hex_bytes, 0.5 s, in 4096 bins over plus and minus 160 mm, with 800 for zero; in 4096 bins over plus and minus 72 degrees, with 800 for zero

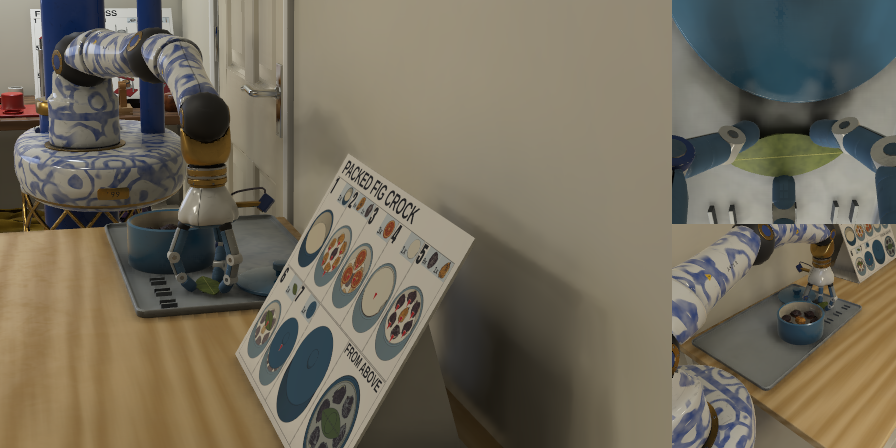R -185 520 1640, 3 100 -4, -23 -3 -97, 43, tips 0 -29 147, 26 15 146, -26 15 147. Base. Camera 1341, 0 25 97, 100 -1 0

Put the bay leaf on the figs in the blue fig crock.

8178064E4800800800CED8008137F97EF7F37F780C7EE802800800800
